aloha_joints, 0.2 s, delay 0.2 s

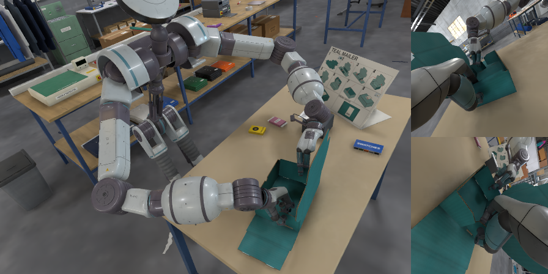R joints 69 42 -52 92 83 -56 -77, 778 -140 845, 46 7 -88, -14 99 0, 0, tips 25 47 133, 28 66 135, 9 56 79. L joints 87 51 -85 95 124 -30 -64, 715 93 854, 12 -36 -93, -26 89 -38, 0, tips 21 -49 148, 23 -82 154, 9 -56 79. Torso joints 475. Base. Camera 1049 -662 1673, -61 52 -60, 73 67 -17
[1.514, 0.889, -1.484, 1.654, 2.157, -0.523, -1.110, 0.00, 0.021, -0.049, 0.148, 0.023, -0.082, 0.154, 0.009, -0.056, 0.079, 1.199, 0.733, -0.906, 1.602, 1.449, -0.977, -1.340, 0.00, 0.025, 0.047, 0.133, 0.028, 0.066, 0.135, 0.009, 0.056, 0.079, 0.475, 0.000, 0.000, 0.000]

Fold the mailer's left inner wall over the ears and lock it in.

[1.477, 0.869, -1.466, 1.620, 2.168, -0.521, -1.148, 0.00, 0.024, -0.062, 0.144, 0.027, -0.057, 0.145, 0.009, -0.056, 0.079, 1.201, 0.728, -0.907, 1.594, 1.456, -0.980, -1.352, 0.00, 0.025, 0.064, 0.123, 0.031, 0.050, 0.125, 0.009, 0.056, 0.079, 0.475, 0.000, 0.000, 0.000]
